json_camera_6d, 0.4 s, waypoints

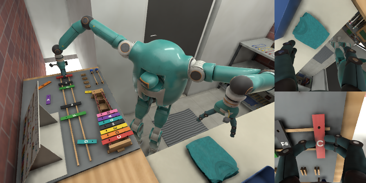R -592 -122 1313, -7 77 64, -43 -60 67, 19, tips 0 -19 129, 12 17 130, -12 17 130. L 356 155 733, -8 76 65, -89 -35 30, 126, tips 0 75 145, 12 -74 147, -12 -74 147. Base. Camera 1646, 8 -76 -65
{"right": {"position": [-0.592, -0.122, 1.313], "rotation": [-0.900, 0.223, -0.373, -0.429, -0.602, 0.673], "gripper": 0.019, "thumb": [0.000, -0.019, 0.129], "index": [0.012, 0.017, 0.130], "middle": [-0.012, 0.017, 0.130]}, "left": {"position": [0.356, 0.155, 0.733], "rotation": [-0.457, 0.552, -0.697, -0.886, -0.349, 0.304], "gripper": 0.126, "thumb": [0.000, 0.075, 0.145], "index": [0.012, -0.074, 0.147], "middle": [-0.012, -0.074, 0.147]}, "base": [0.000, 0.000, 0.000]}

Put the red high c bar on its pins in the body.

{"right": {"position": [-0.590, -0.142, 1.296], "rotation": [-0.900, 0.223, -0.374, -0.429, -0.602, 0.673], "gripper": 0.004, "thumb": [0.000, -0.014, 0.127], "index": [0.012, 0.013, 0.129], "middle": [-0.012, 0.014, 0.129]}, "left": {"position": [0.356, 0.155, 0.733], "rotation": [-0.457, 0.554, -0.696, -0.886, -0.349, 0.305], "gripper": 0.126, "thumb": [0.000, 0.075, 0.145], "index": [0.012, -0.074, 0.147], "middle": [-0.012, -0.074, 0.147]}, "base": [0.000, 0.000, 0.000]}
